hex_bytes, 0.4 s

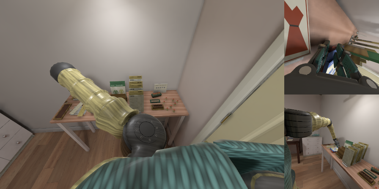R -468 683 735, 83 55 4, 55 -83 3, 23. Head -85 41. Camera 714, 0 66 75, 100 0 0

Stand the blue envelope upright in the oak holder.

80091A77867F804803CB6800800
